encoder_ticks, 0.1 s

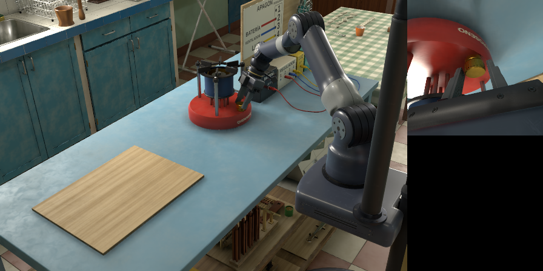R joints 33 62 55 30 69 -107, 605 -235 87, 22 42 -88, -88 48 1, 44. Torso joints 535. Base. Camera -326 1210 970, 53 -68 -51, -80 -60 -4
2429,2758,2672,2392,2828,829,44,535,0,0,2048

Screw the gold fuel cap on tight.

2429,2758,2675,2394,2821,838,4,535,0,0,2048
